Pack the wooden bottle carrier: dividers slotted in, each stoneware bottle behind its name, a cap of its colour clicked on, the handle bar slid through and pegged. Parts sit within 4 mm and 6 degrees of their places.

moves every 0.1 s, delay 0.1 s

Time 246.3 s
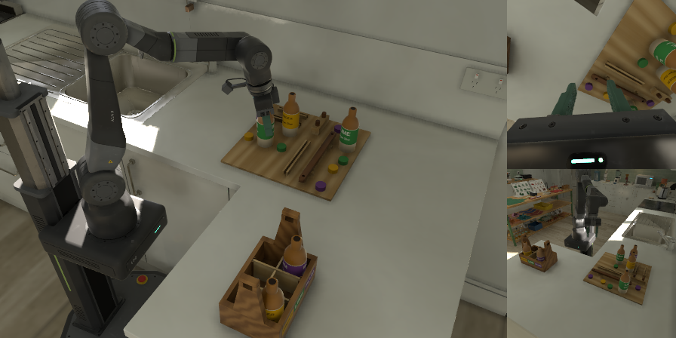C541 R511699522517599501489501599048e416614499

R499504553
R500505553
R500505553
R499506553
R499506551
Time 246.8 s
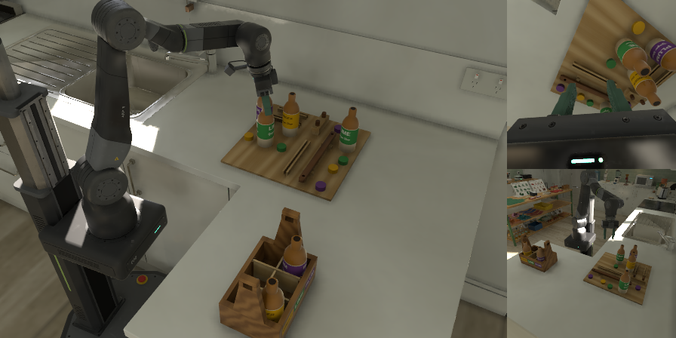C541 R512702552517599501489501599048e423617511

R499506545
R499506538
R499506526
R500505515
R500502505
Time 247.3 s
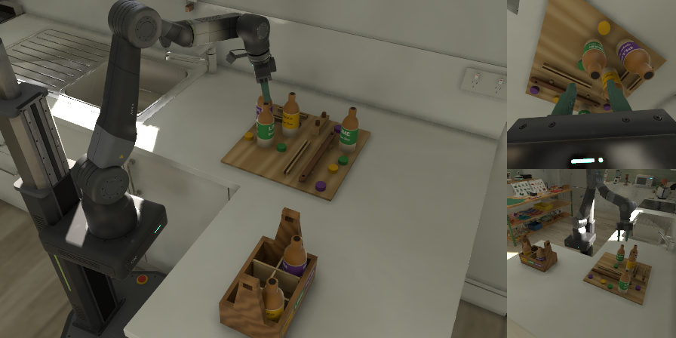C541 R511706575517599501489501599048e428622523

hold
R499499499
hold
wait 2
R499500498
R499500497
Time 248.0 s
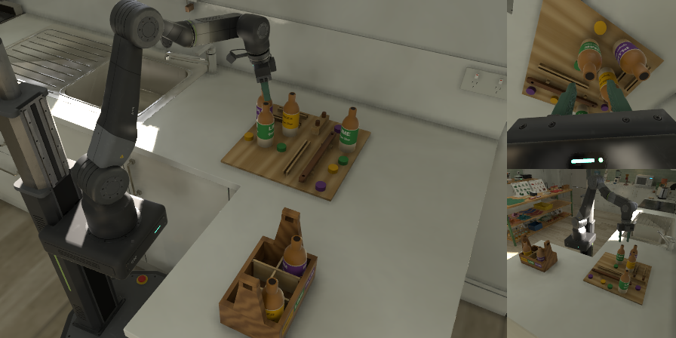C541 R511707576517599502489500599048e429623524

hold
hold
hold
R500504499
R500511499
R500518498
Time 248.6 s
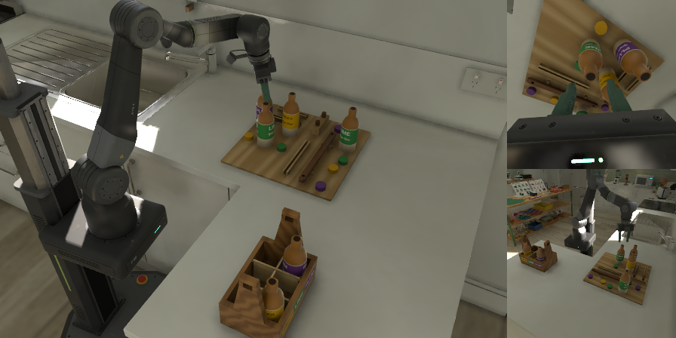C541 R512708576517599502489500599048e429623524

R500522499
R499521499
R499517499
R499511499
R499507499
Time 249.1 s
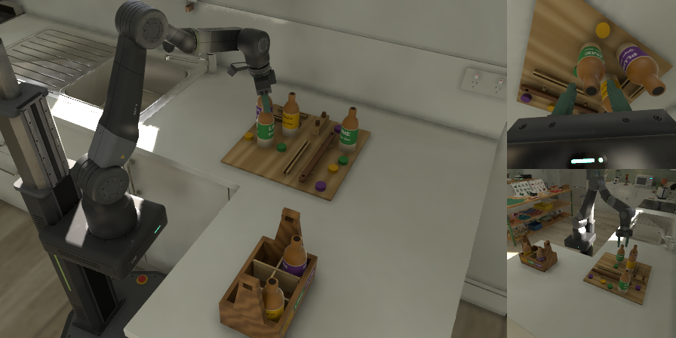C541 R512719576517599502489500599048e431625526

R499503499
hold
hold
R500499499500500500460
R500499499500500500460
R499499499500500500460
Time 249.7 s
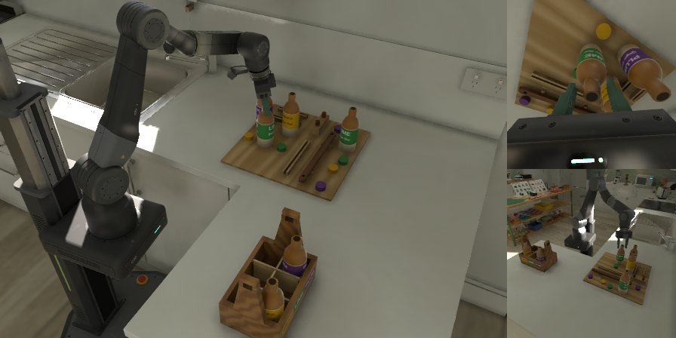C541 R512721576517599502489500599048e432625527

R499499499500500499462
hold
hold
hold
hold
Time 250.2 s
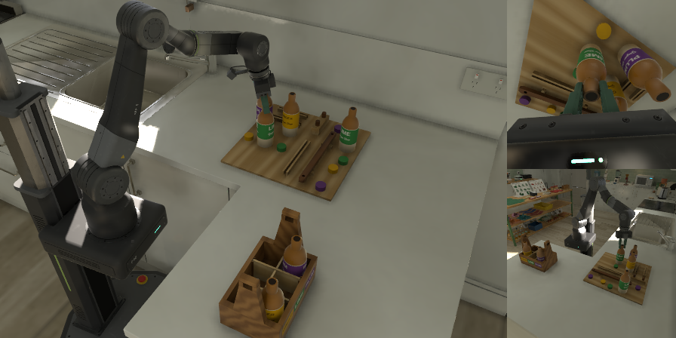C541 R512721576517598502489500599025e432625527

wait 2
R500493497
R500485492
R500476478
R500471464501500500500
R500469455
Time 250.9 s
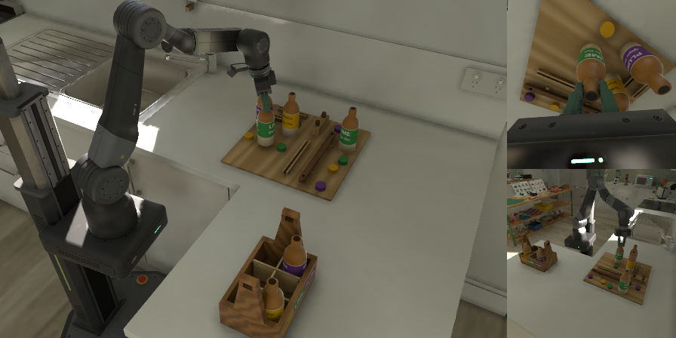C541 R512716571518598501489500599025e430623523

R500470452
R500472451
R500473451
R499473451
R499474451
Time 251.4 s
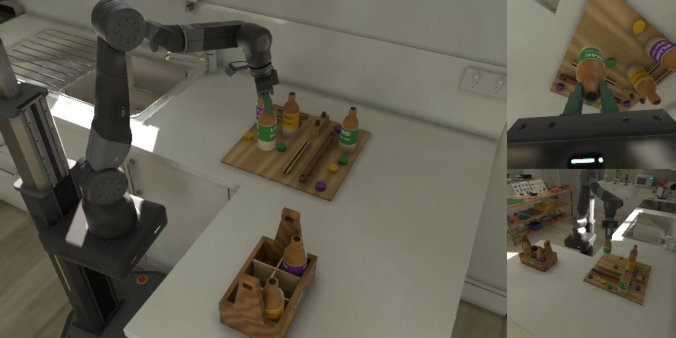C541 R512701545517598502489500599025e421616508

R499474451
R499474450500501500500
R499474450
R499475450500501499500
R500475450
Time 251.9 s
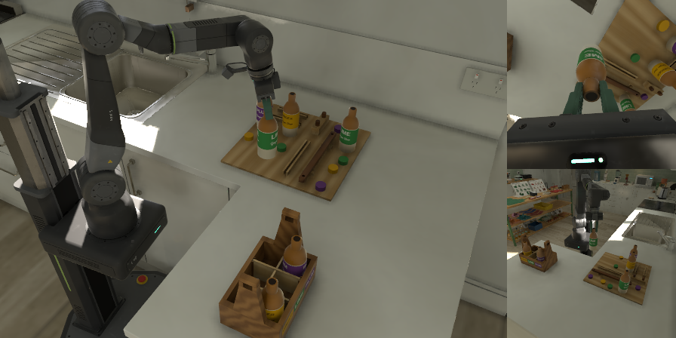C541 R512687519517599502489499599025e413613497

R501475449499501500500
R501476449499501500500
R502476450
R503476450500501499500
R504476450
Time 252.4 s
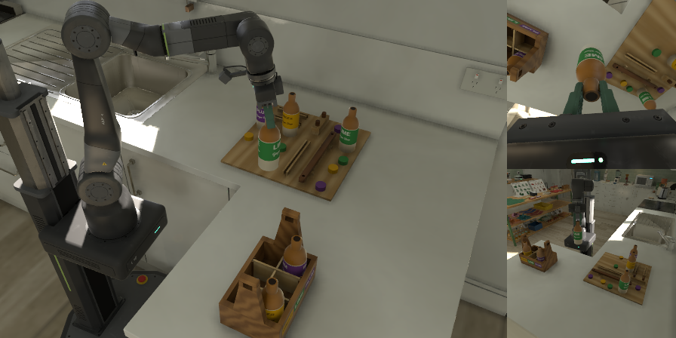C541 R512675491517599502491500600025e410612492

R504477449500501500500
R504477449
R504478449499501499500
R504481449499501499500
R504484448500501500500
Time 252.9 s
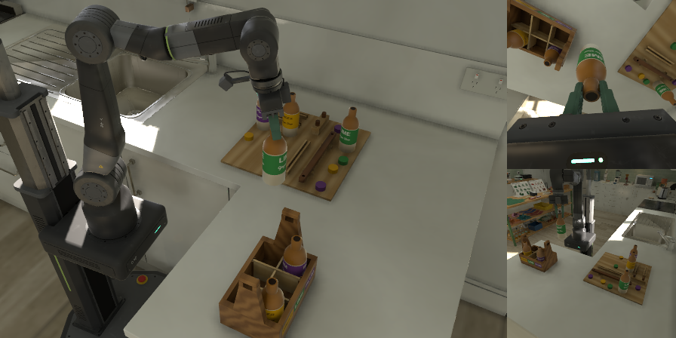C541 R514663463517598502492500600025e415613487

R504488447500501500500
R504495446
R504502447499501499500
R504513451
R503523456500501500500
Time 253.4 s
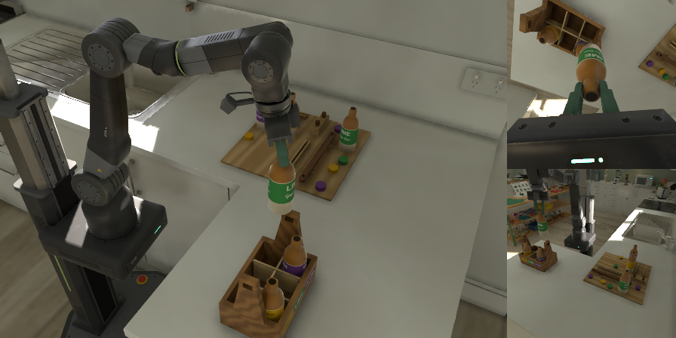C541 R517660434518598501494500600025e427617478

R503534464
R502543472500501500500
R500547482
R499547490
R499539496
